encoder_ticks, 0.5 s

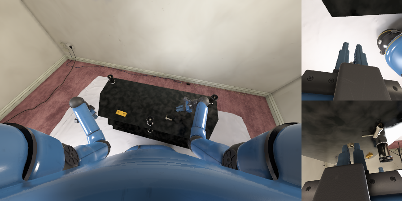R joints 23 11 80 40 -99 80, 496 -239 521, 12 64 -76, -98 17 -1, 12. L joints 35 9 100 0 -109 -63, 410 450 563, 0 0 -100, -47 -89 0, 16. Torso joints 407. Base. Head 0 58. Camera 99 0 1318, 52 0 -85, 0 -100 0
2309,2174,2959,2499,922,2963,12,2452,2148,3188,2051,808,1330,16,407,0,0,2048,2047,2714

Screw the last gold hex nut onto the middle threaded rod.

2142,2121,3068,2519,851,2986,0,2452,2148,3188,2051,808,1330,16,407,0,0,2048,2048,2714
